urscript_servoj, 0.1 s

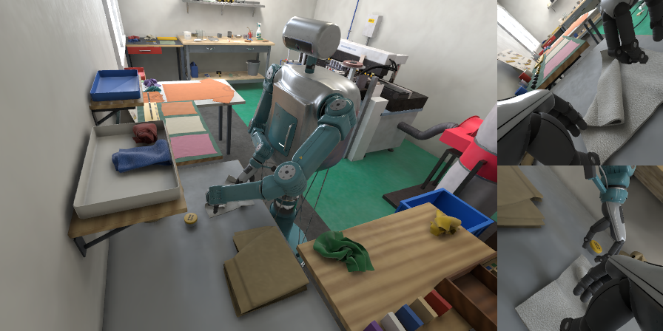R joints 16 8 -72 104 -18 -81 61, 304 48 65, 3 0 -100, 97 23 3, 36, tips 15 21 124, 21 72 125, 4 72 125. L joints 59 26 -87 59 114 -46 -78, 476 98 54, 0 -7 -100, -3 100 -7, 36, tips 15 -21 124, 21 -72 125, 4 -72 125. Torso joints 426. Base. Camera 667 834 860, -35 -73 -59, -92 38 7
servoj([0.2865, 0.1435, -1.2583, 1.8184, -0.3194, -1.4185, 1.0612]) # right
rq_move(159) # right
set_thumb([0.015, 0.021, 0.124]) # right
set_index([0.021, 0.072, 0.125]) # right
set_middle([0.004, 0.072, 0.125]) # right
servoj([1.0321, 0.4479, -1.5226, 1.0295, 1.9966, -0.7986, -1.3656]) # left
rq_move(160) # left
set_thumb([0.015, -0.021, 0.124]) # left
set_index([0.021, -0.072, 0.125]) # left
set_middle([0.004, -0.072, 0.125]) # left
set_torso([0.426])
set_base([0.000, 0.000, 0.0000])

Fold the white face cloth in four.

servoj([0.2524, 0.0766, -1.2796, 1.7431, -0.4141, -1.4299, 1.1336]) # right
servoj([1.0337, 0.4491, -1.5248, 1.0330, 1.9935, -0.7958, -1.3611]) # left
rq_move(159) # left
set_thumb([0.015, -0.022, 0.124]) # left
set_index([0.022, -0.072, 0.126]) # left
set_middle([0.004, -0.072, 0.126]) # left
